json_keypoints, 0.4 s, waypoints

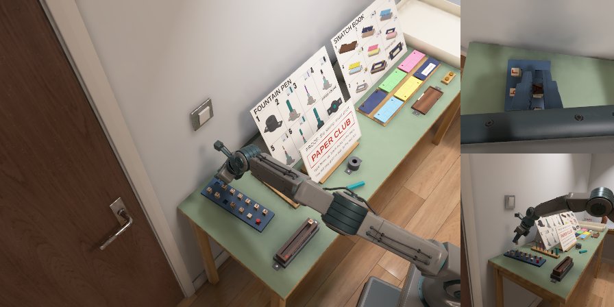R 859 -45 98, 56 -2 -83, -3 -100 1, 13. Base. Camera 350 627 1389, 33 -48 -81, -88 -47 -7
{"arm": {"points": [791.5, -42.5, 196.8, 859.6, -29.0, 97.5, 858.4, -61.8, 97.7]}, "base": [0.0, 0.0, 0.000]}

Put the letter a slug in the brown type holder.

{"arm": {"points": [747.7, -41.4, 220.8, 766.8, -25.6, 103.0, 773.3, -44.5, 103.2]}}
